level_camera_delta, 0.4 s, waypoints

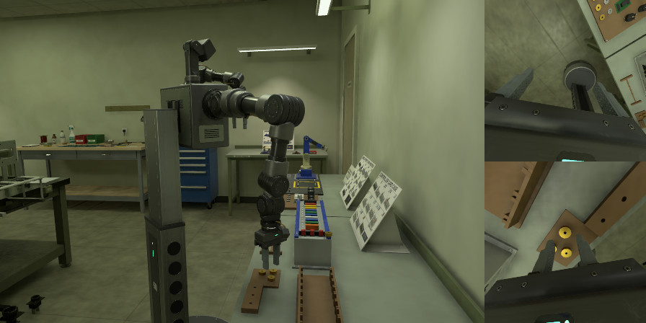R 88 533 1207, 0 100 0, -76 0 -65, 39. L -19 127 2282, 0 100 0, 54 0 -84, 110. Base. Camera 605, 0 15 99, 100 2 0

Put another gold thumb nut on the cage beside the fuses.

R501548500499506500500 L499500501 B500500500
